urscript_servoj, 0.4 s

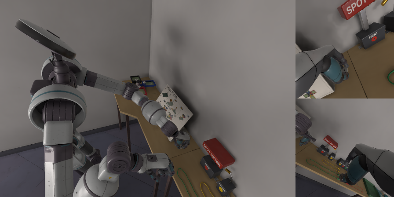R joints -6 41 55 141 49 -90 3, 396 -576 350, 27 -26 -93, 95 -11 30, 21, tips 22 29 153, 22 87 155, 8 54 92. L joints 75 -6 -86 71 27 -80 82, 694 -320 63, 1 -1 -100, -100 -2 -1, 15, tips 22 -40 152, 34 -76 154, 9 -77 154. Torso joints 555. Base. Camera 200 -827 1019, 30 72 -62, 93 -36 3
servoj([-0.1131, 0.7233, 0.9619, 2.4585, 0.8483, -1.5659, 0.0592]) # right
rq_move(210) # right
set_thumb([0.022, 0.029, 0.153]) # right
set_index([0.022, 0.087, 0.155]) # right
set_middle([0.008, 0.054, 0.092]) # right
servoj([1.3045, -0.1130, -1.5078, 1.2327, 0.4699, -1.4046, 1.4341]) # left
rq_move(222) # left
set_thumb([0.022, -0.040, 0.152]) # left
set_index([0.034, -0.076, 0.154]) # left
set_middle([0.009, -0.077, 0.154]) # left
set_torso([0.555])
set_base([0.000, 0.000, 0.0000])

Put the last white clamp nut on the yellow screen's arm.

servoj([-0.1136, 0.7234, 0.9597, 2.4579, 0.8467, -1.5657, 0.0595]) # right
rq_move(208) # right
set_middle([0.008, 0.054, 0.093]) # right
servoj([1.3563, -0.0033, -1.5233, 1.5045, 0.4531, -1.6773, 1.7185]) # left
rq_move(255) # left
set_thumb([0.022, -0.056, 0.147]) # left
set_index([0.033, -0.068, 0.151]) # left
set_middle([0.009, -0.069, 0.151]) # left
